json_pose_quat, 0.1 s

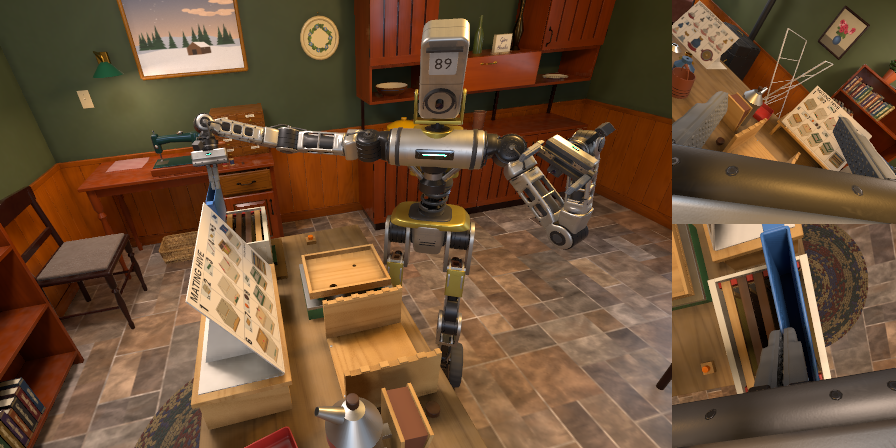R 285 -706 332, 33 19 -92, 48 -88 -1, 2. L 395 253 488, 83 -56 -7, -49 -78 39, 110. Base. Camera 1245 25 826, -82 -26 -51, -28 96 -5
{"right": {"position": [0.285, -0.706, 0.332], "rotation": [0.051, -0.951, -0.241, -0.188], "gripper": 0.002}, "left": {"position": [0.395, 0.253, 0.488], "rotation": [0.326, 0.728, -0.071, 0.599], "gripper": 0.110}, "base": [0.000, 0.000, 0.000]}

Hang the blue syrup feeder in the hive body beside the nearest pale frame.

{"right": {"position": [0.290, -0.714, 0.320], "rotation": [0.047, -0.952, -0.241, -0.186], "gripper": 0.000}, "left": {"position": [0.395, 0.254, 0.488]}}
